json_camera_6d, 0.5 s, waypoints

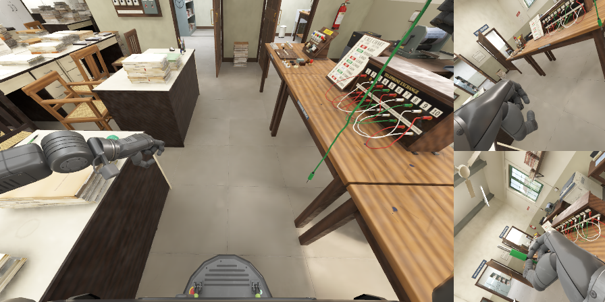R 324 -270 226, -33 -81 47, 94 -25 23, 0, tips 17 37 107, 19 52 108, 6 45 63, -10 43 56, -22 42 51. L -242 26 523, 15 50 85, -56 76 -34, 7, tips 18 -31 106, 18 -63 108, 6 -43 74, -10 -40 66, -21 -39 60. Base. Head 0 46. Camera 611, 0 -68 -73
{"right": {"position": [0.324, -0.270, 0.226], "rotation": [0.069, -0.523, -0.850, 0.940, -0.252, 0.231], "gripper": 0.000, "thumb": [0.017, 0.037, 0.107], "index": [0.019, 0.052, 0.108], "middle": [0.006, 0.045, 0.063], "ring": [-0.010, 0.043, 0.056], "little": [-0.022, 0.042, 0.051]}, "left": {"position": [-0.242, 0.026, 0.523], "rotation": [0.817, 0.424, -0.391, -0.557, 0.757, -0.342], "gripper": 0.007, "thumb": [0.018, -0.031, 0.106], "index": [0.018, -0.063, 0.108], "middle": [0.006, -0.043, 0.074], "ring": [-0.010, -0.040, 0.066], "little": [-0.021, -0.039, 0.060]}, "base": [0.000, 0.000, 0.000], "head": [0.001, 0.800]}

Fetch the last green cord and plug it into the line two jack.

{"right": {"position": [0.324, -0.268, 0.225], "rotation": [0.069, -0.524, -0.849, 0.937, -0.258, 0.236], "gripper": 0.000, "thumb": [0.018, 0.044, 0.103], "index": [0.020, 0.045, 0.104], "middle": [0.006, 0.045, 0.063], "ring": [-0.010, 0.043, 0.055], "little": [-0.022, 0.042, 0.051]}, "left": {"position": [-0.242, 0.028, 0.522], "rotation": [0.817, 0.424, -0.391, -0.556, 0.758, -0.340], "gripper": 0.007, "thumb": [0.018, -0.031, 0.106], "index": [0.018, -0.063, 0.108], "middle": [0.006, -0.043, 0.074], "ring": [-0.010, -0.040, 0.066], "little": [-0.022, -0.040, 0.058]}, "base": [0.015, 0.000, 0.000], "head": [0.002, 0.800]}
